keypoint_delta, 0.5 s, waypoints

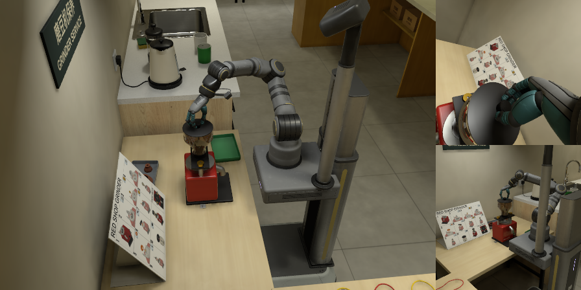R -89 896 1264, -1 100 -1, -82 -1 -58, 22, tips 14 22 105, 21 56 106, 5 57 105. Base. Camera 1252, -1 62 78, 100 1 0

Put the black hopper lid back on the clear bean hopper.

R500478500513500510488499492t499493500i500509500m500507500 B500500500
